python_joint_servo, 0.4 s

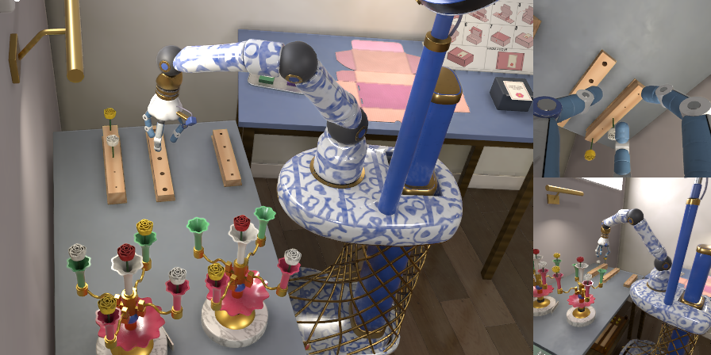R joints -40 35 -57 93 36 64 -46, 561 13 249, 10 3 -99, 93 35 11, 51, tips 0 -34 147, 29 17 147, -28 17 147. Torso joints 582. Base. Camera 465 1489 1489, -10 -73 -68, -99 5 10
arm.servo_j([-0.706, 0.618, -1.000, 1.623, 0.622, 1.125, -0.795])
arm.gripper.move(0.051)
arm.move_thumb(0.000, -0.034, 0.147)
arm.move_index(0.029, 0.017, 0.147)
arm.move_middle(-0.028, 0.017, 0.147)
torso.move(0.582)
base.move(0.000, 0.000, 0.000)

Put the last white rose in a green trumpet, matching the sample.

arm.servo_j([-0.389, 0.814, -0.879, 1.335, 0.713, 1.189, -0.886])
arm.move_index(0.030, 0.017, 0.147)
